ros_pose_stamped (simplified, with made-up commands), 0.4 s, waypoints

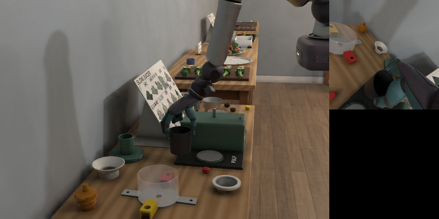R 538 205 111, 0 0 -100, 95 33 0, 71, tips 15 3 124, 24 89 125, 6 90 125, -10 41 58, -21 40 53. Base. Camera 275 1449 603, 23 -92 -30, -97 -24 -3
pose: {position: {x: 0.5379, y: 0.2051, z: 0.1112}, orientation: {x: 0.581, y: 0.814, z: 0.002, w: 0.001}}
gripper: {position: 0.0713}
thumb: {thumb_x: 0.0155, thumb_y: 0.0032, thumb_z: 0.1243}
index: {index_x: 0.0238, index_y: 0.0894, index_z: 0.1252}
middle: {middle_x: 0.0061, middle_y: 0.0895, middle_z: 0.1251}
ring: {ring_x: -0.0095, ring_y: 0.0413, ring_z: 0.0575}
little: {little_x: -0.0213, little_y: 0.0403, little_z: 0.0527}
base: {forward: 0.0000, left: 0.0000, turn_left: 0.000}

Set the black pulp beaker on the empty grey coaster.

pose: {position: {x: 0.4479, y: 0.1817, z: 0.1123}, orientation: {x: 0.581, y: 0.814, z: 0.000, w: 0.000}}
gripper: {position: 0.0563}
thumb: {thumb_x: 0.0163, thumb_y: 0.0216, thumb_z: 0.1240}
index: {index_x: 0.0230, index_y: 0.0803, index_z: 0.1253}
middle: {middle_x: 0.0061, middle_y: 0.0794, middle_z: 0.1240}
ring: {ring_x: -0.0100, ring_y: 0.0417, ring_z: 0.0565}
little: {little_x: -0.0212, little_y: 0.0412, little_z: 0.0509}
